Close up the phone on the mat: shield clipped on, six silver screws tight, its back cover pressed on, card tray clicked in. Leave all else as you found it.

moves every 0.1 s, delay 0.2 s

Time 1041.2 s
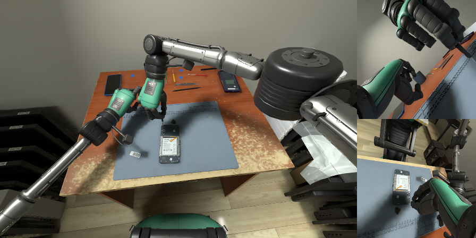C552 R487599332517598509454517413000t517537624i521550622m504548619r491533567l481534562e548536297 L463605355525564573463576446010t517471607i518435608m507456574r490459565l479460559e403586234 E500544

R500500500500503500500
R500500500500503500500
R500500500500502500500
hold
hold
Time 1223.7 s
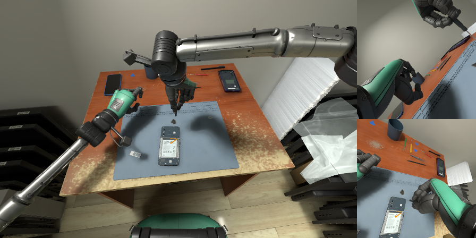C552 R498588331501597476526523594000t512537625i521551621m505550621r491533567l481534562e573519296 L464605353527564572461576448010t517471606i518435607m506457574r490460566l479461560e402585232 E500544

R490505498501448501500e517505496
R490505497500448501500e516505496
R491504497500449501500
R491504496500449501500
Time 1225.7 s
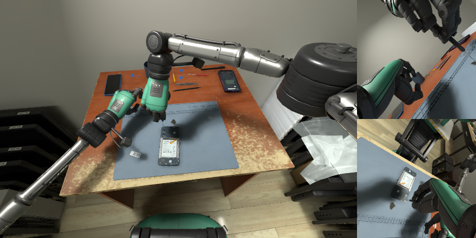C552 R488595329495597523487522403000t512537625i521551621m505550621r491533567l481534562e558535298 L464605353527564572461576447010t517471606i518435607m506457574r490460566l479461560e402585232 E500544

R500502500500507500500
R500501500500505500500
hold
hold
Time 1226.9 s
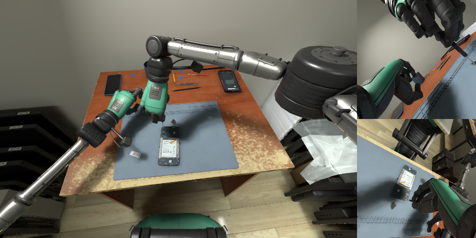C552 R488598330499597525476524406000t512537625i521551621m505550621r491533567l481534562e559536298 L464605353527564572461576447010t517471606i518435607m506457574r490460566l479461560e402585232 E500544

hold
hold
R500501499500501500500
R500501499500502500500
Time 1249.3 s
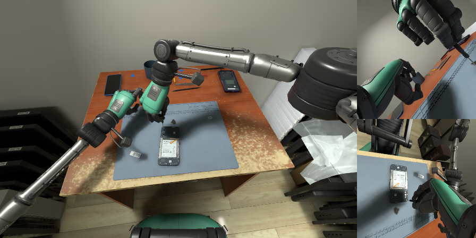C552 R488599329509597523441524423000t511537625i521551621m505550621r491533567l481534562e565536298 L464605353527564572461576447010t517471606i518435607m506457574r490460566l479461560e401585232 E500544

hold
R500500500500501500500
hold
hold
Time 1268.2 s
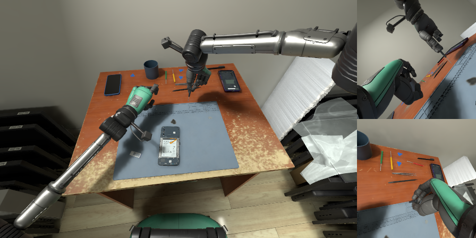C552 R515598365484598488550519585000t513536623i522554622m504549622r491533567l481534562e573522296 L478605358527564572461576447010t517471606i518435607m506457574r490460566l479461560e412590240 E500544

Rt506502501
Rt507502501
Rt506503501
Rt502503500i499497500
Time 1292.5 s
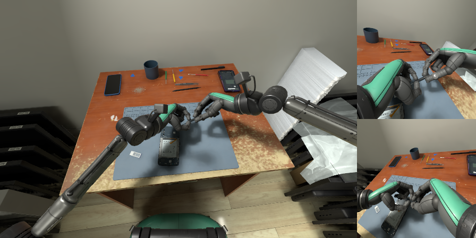C552 R517594325429566475482518597000t515535625i521550623m505549621r491533567l481534562e617556254 L513602325580560499500500400000t517464606i519447608m507456567r490458560l479460555e420594238 E500544

hold
Rt500505500i500498499m500499499
Rt500506499
Rt500507499i500497499
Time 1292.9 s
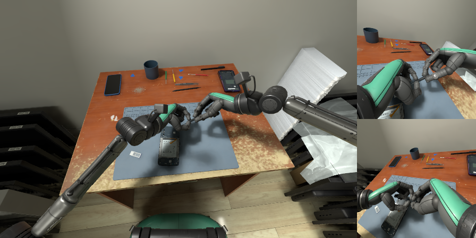C552 R517594325429566475482518597000t515535626i521550623m505550620r491533567l481534562e617556254 L513602325580560499500500400000t517464606i519447608m507456567r490458560l479460555e420594238 E500544

Rt500510497i500496498
Rt500512497i499495498
Rt500512496
hold
hold
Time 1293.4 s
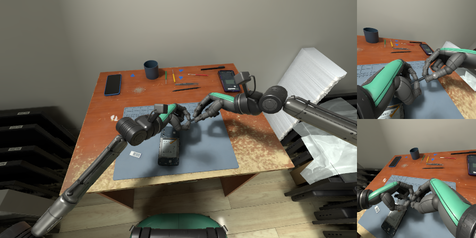C552 R517594325429566475482518597000t515537625i521550623m505550621r491533567l481534562e617556254 L513602325580560499500500400000t517464606i519447608m507456567r490458560l479460555e420594238 E500544

Rt500502499m500498499
hold
Rt500504498
Rt500507497i500496498
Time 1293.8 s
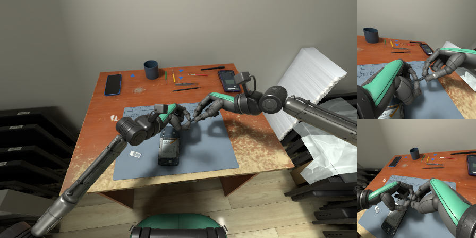C552 R517594325429566475482518597000t515535625i520550623m505550621r491533567l481534562e617556254 L513602325580560499499500400000t517464606i519447608m507456567r490458560l479460555e420594238 E500544

Rt500510497i500497499
Rt499512497 Lt500499500i500501500
Lt499500500i500500501
Lt500501500i500499500
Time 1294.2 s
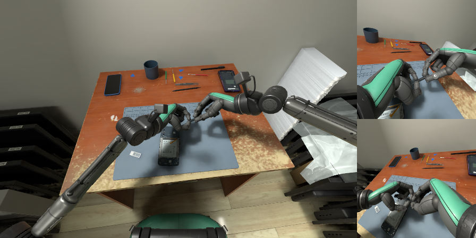C552 R517594325429566475482518597000t515536624i521550623m505550621r491533567l481534562e617556254 L513602325580560499499500400000t517464606i519447608m507456567r490458560l479460555e420594238 E500544

Lt500502500i500498500
Lt501503500i500497500
Lt500503500i499497500
Lt500508502i499491500m500501503r500500502l500500502
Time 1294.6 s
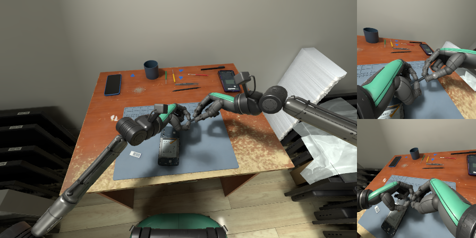C552 R517594325429566475482518597000t514537625i521551624m505551621r491533567l481534562e617556254 L513602325580560499500500400000t517466606i519445608m507456567r490458560l479460555e420594238 E500544

Lt500505501i499491500m500501505r500502503
Lt500502500m500501504r500502503
Lm499500504r500501503l500500502
hold
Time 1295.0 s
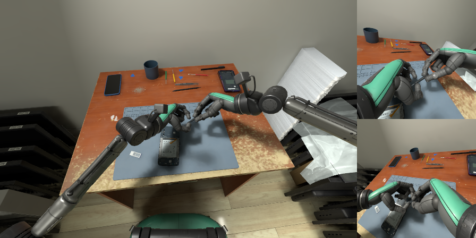C552 R517594325429566475482518597000t513538624i521551624m505552621r491533567l481534562e617556254 L513602325580560499499500400011t517472607i518436608m507457571r490459563l479460556e420594238 E500544

Lr500500502
Ll500501501
hold
L498498500
L494495500l501500501
L489491500
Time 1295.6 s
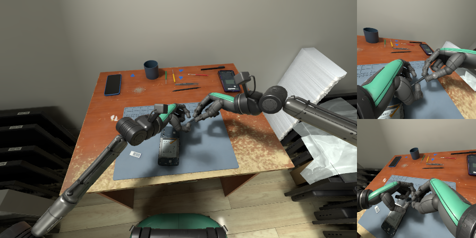C552 R517594325429566475482518597000t513538624i521551624m505552621r491533567l481534562e617556254 L513602325580560499499500400010t517471607i518435608m506457574r490460566l478461559e420594238 E500544

L485487499
L484487499
L486489500
L491493500
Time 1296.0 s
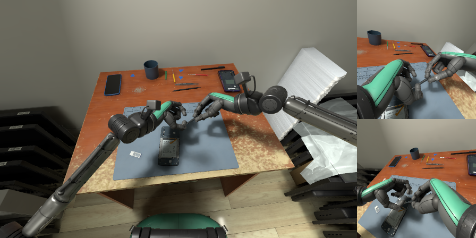C552 R517594325429566475482518597000t513538624i521551624m505552621r491533567l481534562e617556254 L507598325580560500500500400010t517471607i518435608m506457574r490460566l479460559e415592238 E500544

L496496500
hold
hold
L489498500
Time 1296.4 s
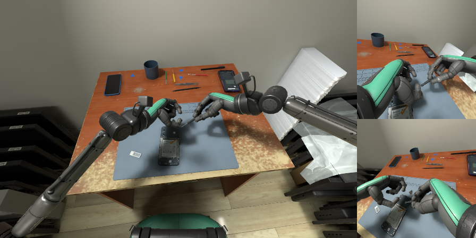C552 R517594325429566475482518597000t513538624i521551624m505552621r491533567l481534562e617556254 L505596325580560499500500400010t517471607i518435608m506457574r490460566l479460559e414592238 E500544

L478496501501500500500
L470495503503500502500
R501499500 L471496506506501505500
R507496501500501499500 L478498510510501508500
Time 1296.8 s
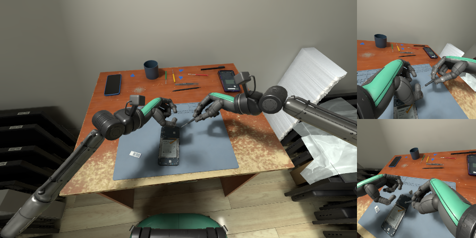C552 R517594325429566475482518597000t513538624i521551624m505552621r491533567l481534562e617556254 L498595325579561500500501400010t517471607i518435608m506457574r490460566l479460559e408589236 E500544

R512493504500502497500 L487500514514501510500
R510493511499504493500 L492502515515500511500
R504495518498507489500 L493502516516500511500
R498498523497509486500e486500526 L493502516516501511500
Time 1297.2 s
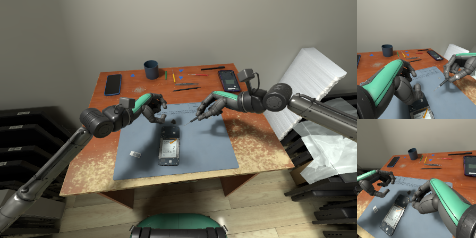C552 R521592327431569477486519597000t513538624i521551624m505552621r491533567l481534562e618554254 L491595331571570511497518402010t517471607i518435608m506457574r490460566l479460560e404586237 E500544

R494499525497510484500 L493503516516501511500
R493499527497510483500 L493503515515500511500
R492499526498510483500 L493503515515500511500
R492499526498510483500 L493503515516501512500
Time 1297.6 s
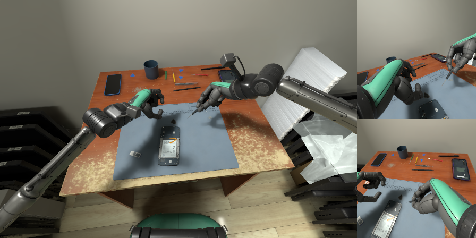C552 R520592339446582482506524597000t513538624i521551624m505552621r491533567l481534562e611555266 L487597339559576528491540409010t517471607i518435608m506457574r490460566l479460560e404586238 E500544

R492500526497510483500 L493503515516501512500
R492500526497511483500 L493503515515500511500
R492501526497511483500 L493503516515500511500
R492501526498510483500 L493504516516500511500
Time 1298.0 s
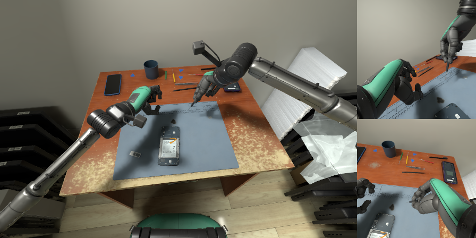C552 R518593348462591485523525594000t513538624i521551624m505552621r491533567l481534562e598554280 L485598345548577542483555418010t517471607i518435608m506457574r490460566l479460560e405587239 E500544

R492500526498510483500 L493504515516501511500
R492501526498510483500 L492504515515501511500
R492502524497509484500 L492504515515501511500
R494506518498507488500 L493506515515500511500
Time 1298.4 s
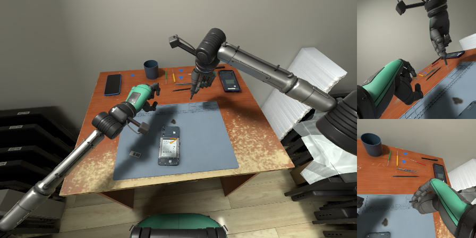C552 R515593360484598486544520588000t513538624i521551624m505552621r491533567l481534562e581550290 L481600353536572560471569434010t517471607i518435608m506457574r490460566l479460560e407588239 E500544

R497510511499505492500 L494507514514500510500
R500512505 L496510510510500508500
R500509501 L497512506507500505500
R500506500 L499509502
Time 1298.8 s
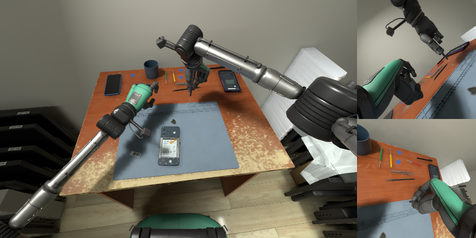C552 R514597365493599484550517585000t513538624i521551624m505552621r491533567l481534562e570548294 L479602358528565571462575446010t517471607i518435608m506457574r490460566l479460560e411590240 E500544

L500504500
hold
hold
hold
R500502498
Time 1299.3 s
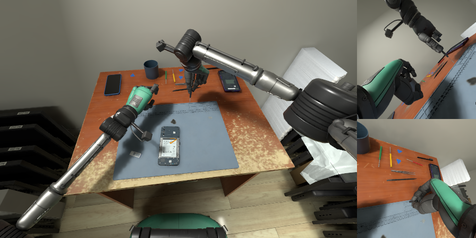C552 R514598365493599485550517585000t513538624i521551624m505552621r491533567l481534562e569549294 L478605358527564572461576448010t517471607i518435608m506457574r490460566l479460560e413591239 E500544

R500504498
R500504498
R500502499
R500501499
R500501500
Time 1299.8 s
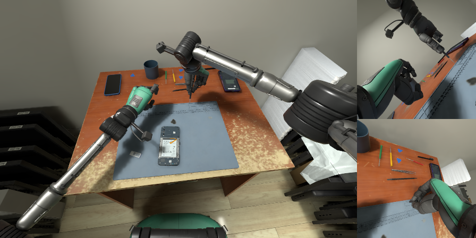C552 R514600364493599485550517585000t513538624i521551624m505552621r491533567l481534562e570550294 L478605358527564572461576448010t517471607i518435608m506457574r490460566l479460560e413591239 E500544

R501501500
hold
hold
hold
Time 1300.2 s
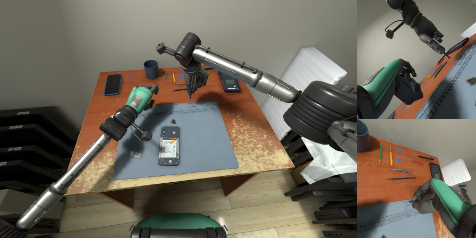C552 R514600364493599485550517585000t513538624i521551624m505552621r491533567l481534562e570550293 L478605358527564572461576448010t517471607i518435608m506457574r490460566l479460560e413591239 E500544

R501498499
R501497499
R500496500
R499495500
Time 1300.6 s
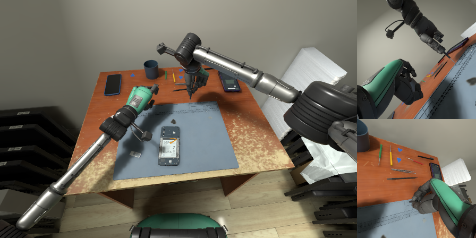C552 R515600364493599485550517585000t513538624i521551624m505552621r491533567l481534562e570550293 L478605358527564572461576448010t517471607i518435608m506457574r490460566l479460560e413591239 E500544

R499494500
R500494500
hold
hold
